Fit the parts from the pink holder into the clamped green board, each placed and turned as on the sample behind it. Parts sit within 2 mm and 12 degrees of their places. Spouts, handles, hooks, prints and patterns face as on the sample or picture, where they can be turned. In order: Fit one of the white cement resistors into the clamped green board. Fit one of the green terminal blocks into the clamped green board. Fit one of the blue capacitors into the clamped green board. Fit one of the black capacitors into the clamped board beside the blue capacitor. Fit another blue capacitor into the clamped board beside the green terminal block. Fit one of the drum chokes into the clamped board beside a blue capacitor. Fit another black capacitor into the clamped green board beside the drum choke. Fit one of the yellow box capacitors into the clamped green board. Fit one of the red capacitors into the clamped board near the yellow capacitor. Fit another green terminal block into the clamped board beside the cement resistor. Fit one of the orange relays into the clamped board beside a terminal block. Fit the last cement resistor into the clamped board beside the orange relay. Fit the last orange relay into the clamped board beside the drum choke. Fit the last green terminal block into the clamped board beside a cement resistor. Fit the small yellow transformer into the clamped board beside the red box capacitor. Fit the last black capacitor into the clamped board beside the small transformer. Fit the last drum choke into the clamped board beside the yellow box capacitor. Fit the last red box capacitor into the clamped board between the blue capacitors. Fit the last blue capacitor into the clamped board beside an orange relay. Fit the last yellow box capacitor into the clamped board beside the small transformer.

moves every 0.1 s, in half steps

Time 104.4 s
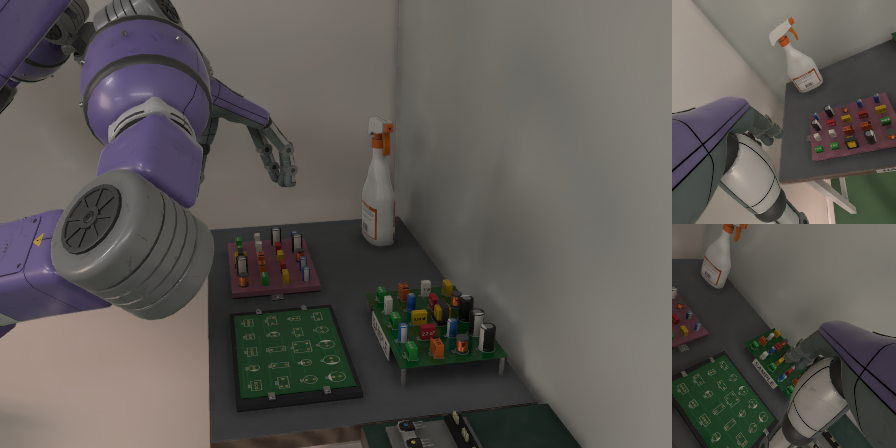C521 R468565450500600500583500556096t515488623i521606624m504606625r487607622e461552371 L414569537500600500417500444096t515512623i521394624m504394625r487393622e336556558

hold
B501500495
B503501484
B505501467
B508501451
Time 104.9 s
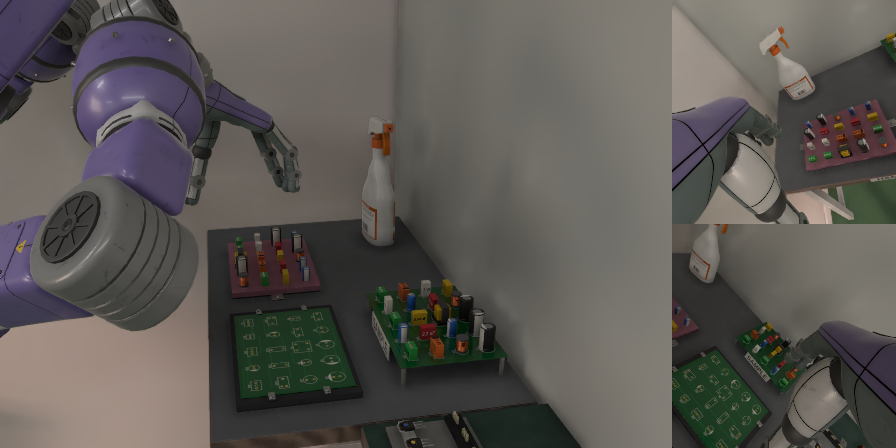C521 R470564444500600500586500550096t515488623i521606624m504606625r487607622e459552367 L421569534500600500414500450096t515512623i521394624m504394625r487393622e342556559

B510501439
B511502432
B512502430
B512502430
B511501436
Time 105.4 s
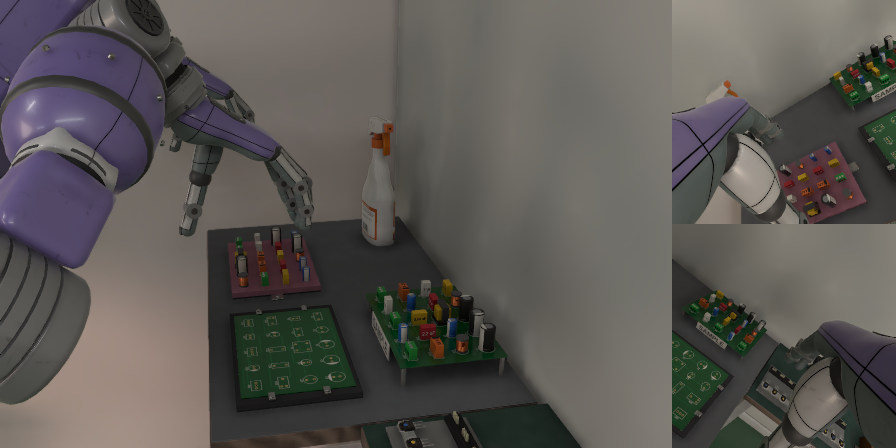C521 R475564419500600500595500530096t515488623i521606624m504606625r487607622e446552345 L447569518500600500405500470096t515512623i521394624m504394625r487393622e378556559

B509501444
B507501457
B504501473
B501500489
hold
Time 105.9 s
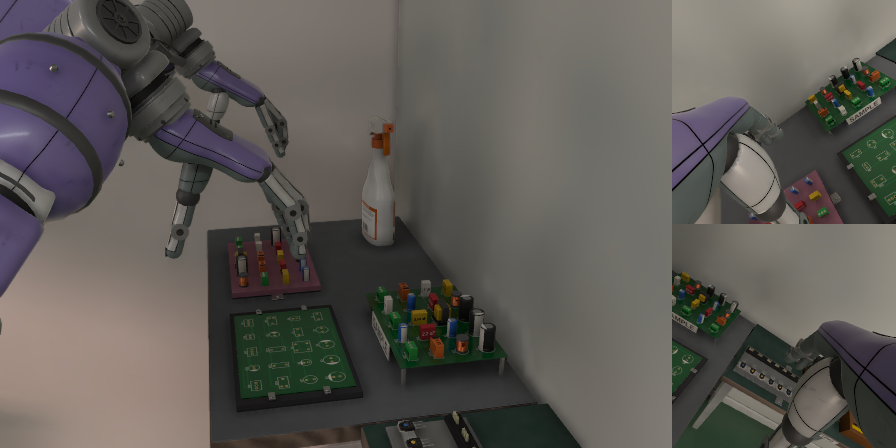C521 R475565403500600500599500517096t515488623i521606624m504606625r487607622e436552334 L461569505500600500401500483096t515512623i521394624m504394625r487393622e398556556

hold
hold
hold
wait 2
Lm500502500
Li498500500m500519499r500511501
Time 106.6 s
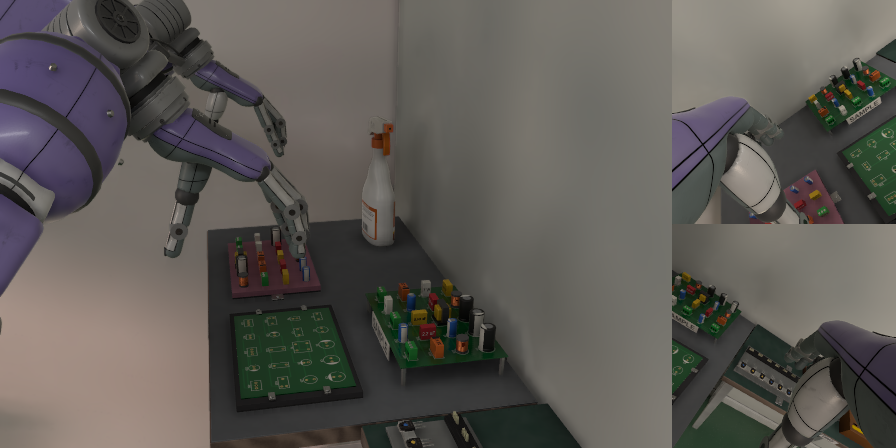C521 R475565403500600500599500517096t515488623i521606624m504606625r487607622e436552334 L461569505500600500401500483096t515512623i521394624m504395625r487393622e398556556

Li496500500m500544485r500542494
Li495500500m501555462r502563467
Lm502541456r503551448
Li498500500m502517469r503523456
Lm501504488r501503477
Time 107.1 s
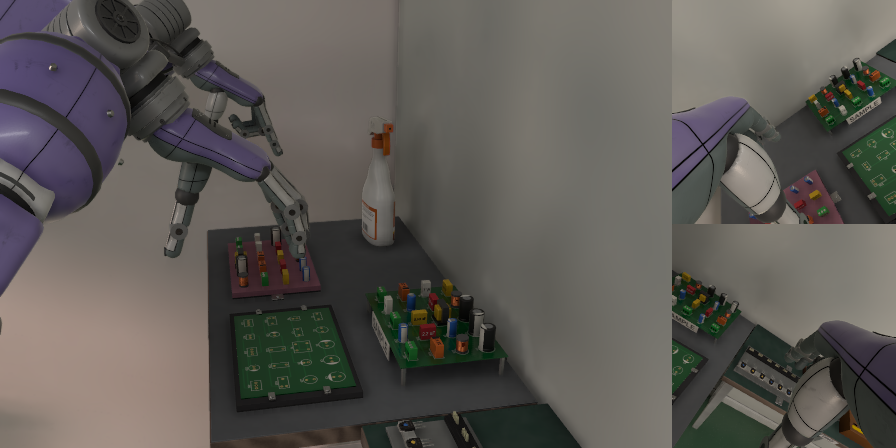C521 R475565403500600500599500517096t515488623i521606624m504606625r487607622e436552334 L461569505500600500401500483071t515512623i516395624m506456579r490461572e398556556

Lm500501494r500500492
Li500501500m500500495r500499496
R501500498 L499506504t500494501i500506501
R501500496 L499514512t500489501i500511501m500500499
R500500493 L499526519t500488501i500514501
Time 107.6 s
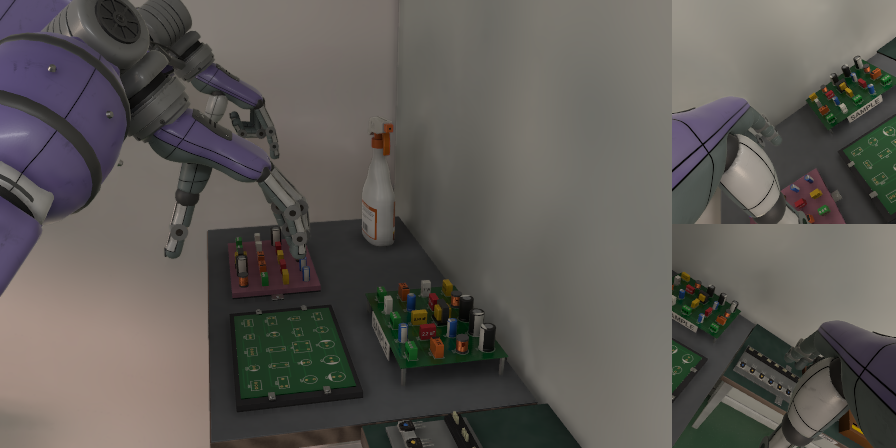C521 R475565403500600500599500517096t515488623i521606624m504606625r487607622e436552334 L461571506500600500401500483059t515504624i516404625m506456574r490459566e397557556

R501500488 L501536527t500487500i500514500
R502500487 L500542532t500487500i500513500
R502500487 L499544533t500487500i500513500
R502500487 L498544535t500487500i500513500
R504500488 L499542533t500489500i500512500
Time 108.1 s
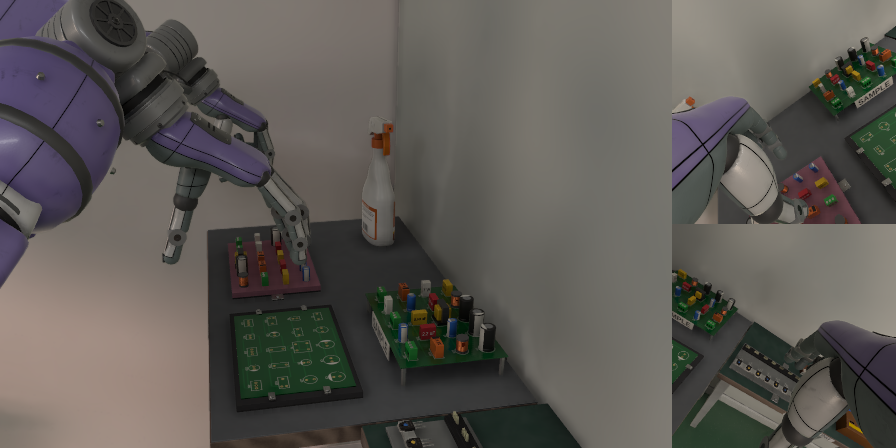C521 R475565399500600500599500517096t515488623i521606624m504606625r487607622e434553332 L460582515500600500401500483028t515485624i516425625m506457575r490459566e389564560

R504500488 L499544533t500491500i500506500
R502500487 L500544532t500491500i500504500
R502500487 L499544533t500498499i500505499m500500499
R502500487 L499542533t501485496i502520495m500500497r500500498
R502500487 L499542533t499498500i499502500m500499500r500501500
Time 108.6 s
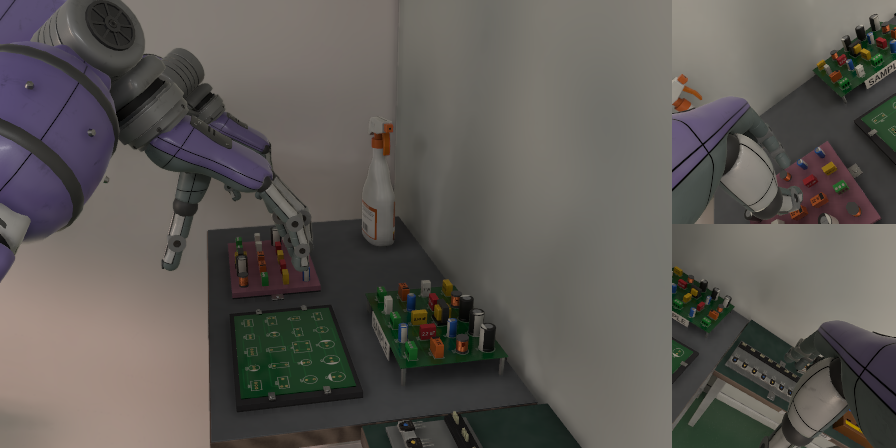C521 R476565396500600500599500517096t515488623i521606624m504606625r487607622e433555330 L460594524500600500401500483006t516470623i517441623m506457573r490459565e380570562

R503500485 L499544533t501490498i501507498m500500499r500500499
R502500487 L500538529t502481494i502515494m500500498r500500497
R501500491 L500528522t500504501i499494501m500500501r500500501
R501500496 L499518512501500503500i498488504
hold
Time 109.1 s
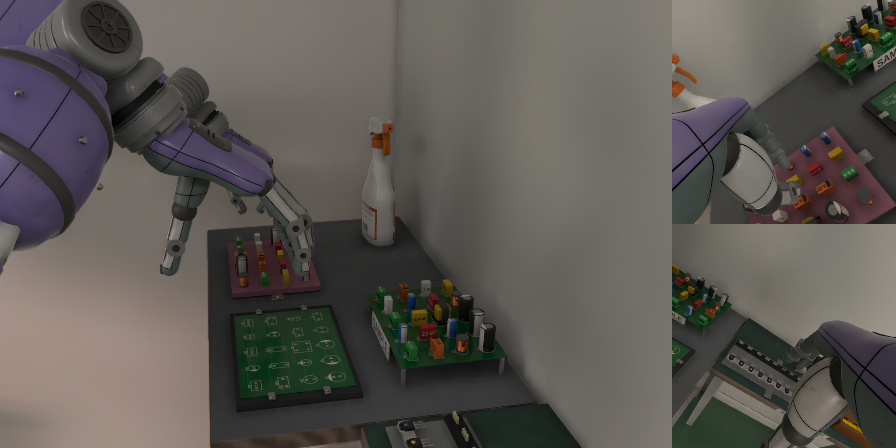C521 R476565394500600500599500517096t515488623i521606624m504606625r487607622e431556329 L460601529499600500401499483010t515471624i515435625m506456574r490460566e374572563

L500502500500500500500
hold
Lt500498501i500501500
L501504503t500497500i500502499
L500512507t500488498i501511497m500500499r500500498
